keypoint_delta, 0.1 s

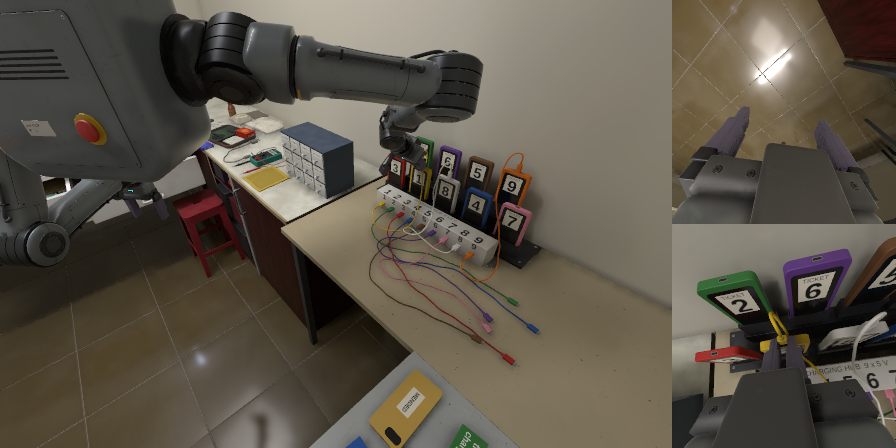R 252 494 923, 54 71 44, 62 1 -78, 11. L -661 587 841, 0 100 0, 98 0 -19, 94. Base. Camera 672, -3 62 78, 100 5 0

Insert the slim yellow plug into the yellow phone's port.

R497514495501509485487509502 L499500499499500500499500500
